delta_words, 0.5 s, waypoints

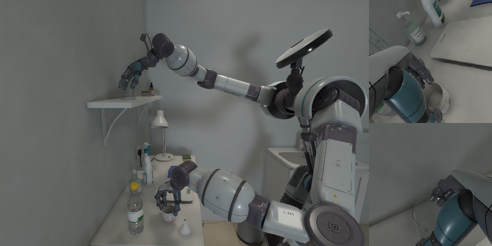R -273 -22 858, -36 87 -34, -68 0 73, 88, tips 22 3 153, 30 112 155, 6 112 154. L -69 541 725, 0 100 0, 75 0 -66, 56, tips 22 -20 153, 30 -96 155, 6 -96 154. Camera 1396, 0 19 98, 100 0 0

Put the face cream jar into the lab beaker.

R right 10 up 40 away 10 close 1t500501500i500500500m500500500 L up 30 tipaway 0 close 15t501487498i500510499m500506499
